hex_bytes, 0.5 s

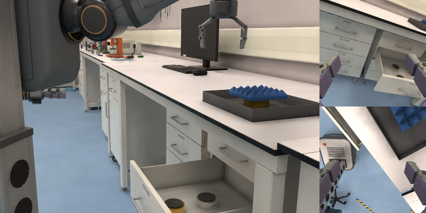R 191 49 1057, 0 100 0, 96 0 -29, 106. L -412 262 1467, 96 7 26, 26 -33 -91, 106. Camera 1145, 0 21 98, 100 0 0

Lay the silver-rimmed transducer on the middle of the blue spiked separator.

7FA800A338008008000005EB747828800800800000
